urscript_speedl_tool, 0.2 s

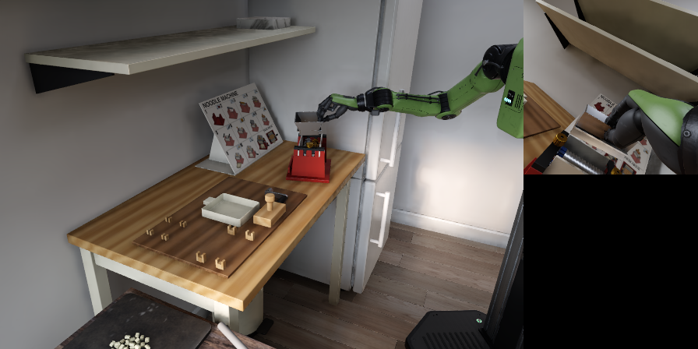R 220 431 1451, -66 74 12, -73 -67 13, 0, tips 15 41 123, 24 51 126, 6 53 125, -10 43 55. Base. Camera 1467, 0 41 91, 100 0 0

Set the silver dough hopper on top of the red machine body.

speedl(in_tool([-0.002, -0.003, -0.014, -0.02, 0.00, 0.00]), a=5)
rq_move(255)
set_thumb([0.000, 0.000, 0.000])
set_index([0.000, 0.000, 0.000])
set_middle([0.000, 0.000, 0.000])
set_ring([0.000, 0.000, 0.000])
set_base([-0.001, 0.000, -0.01])
